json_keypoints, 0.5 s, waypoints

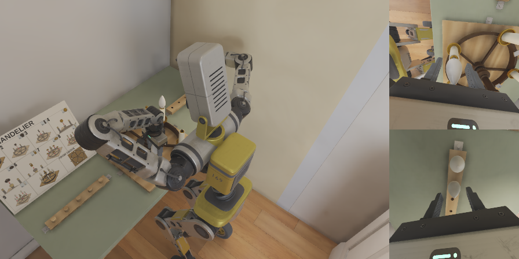R 467 -469 100, 0 0 -100, -94 -34 0, 56. L 241 94 186, 0 0 -100, 99 -15 0, 56. Base. Camera -284 627 1147, 36 -57 -74, -79 -61 8
{"right": {"points": [466.5, -468.8, 220.3, 502.4, -456.0, 100.3, 431.0, -481.8, 100.2]}, "left": {"points": [240.7, 94.2, 306.5, 278.2, 88.2, 186.5, 203.6, 99.9, 186.4]}, "base": [0.0, 0.0, 0.000]}

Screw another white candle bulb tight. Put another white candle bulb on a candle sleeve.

{"right": {"points": [466.1, -468.5, 174.2, 502.2, -455.7, 54.3, 430.7, -481.5, 54.1]}, "left": {"points": [240.6, 94.4, 306.4, 278.1, 88.2, 186.5, 203.5, 100.0, 186.3]}, "base": [0.1, 0.0, 0.000]}
